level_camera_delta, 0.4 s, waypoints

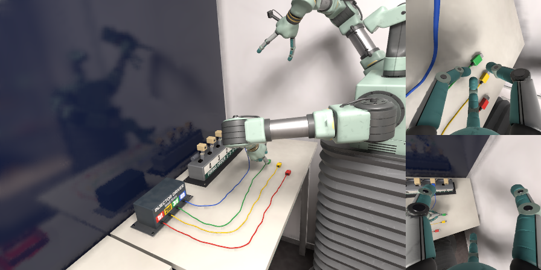R 315 66 1156, -27 68 68, 92 -3 40, 142, tips 0 -82 147, 71 41 147, -71 41 147. L 236 578 1092, 41 73 54, 45 -68 58, 26, tips 0 35 147, 12 -7 147, -12 -7 146. Base. Camera 630, -4 36 93, 99 11 0

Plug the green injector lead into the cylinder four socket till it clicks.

R500500501 L521535527500500500501t500501500i500500500m499500500 B500500500
